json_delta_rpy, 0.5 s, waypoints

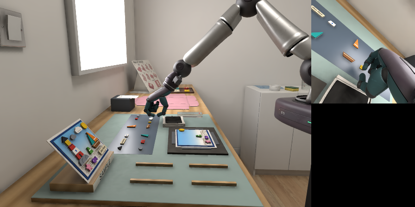R 551 -293 861, 0 0 -100, 98 -19 0, 1, tips 17 35 107, 19 59 108, 6 43 74, -10 41 66, -21 39 60. Base. Camera 703 597 1123, -16 -96 -22, -99 17 -2

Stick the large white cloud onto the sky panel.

{"arm": {"position": {"x": 4.7, "y": -69.7, "z": -1.6}, "rotation": {"roll": -0.6, "pitch": -1.7, "yaw": -8.0}, "grip": 0.09, "thumb": {"thumb_x": 0.0, "thumb_y": -5.0, "thumb_z": 0.0}, "index": {"index_x": -1.0, "index_y": 5.0, "index_z": 0.0}, "middle": {"middle_x": 0.4, "middle_y": 0.0, "middle_z": 0.1}, "ring": {"ring_x": -0.6, "ring_y": -0.5, "ring_z": -0.4}, "little": {"little_x": -0.3, "little_y": -0.3, "little_z": -0.6}}, "base": {"forward": -0.5, "left": -0.5, "turn_left": 0.0}}
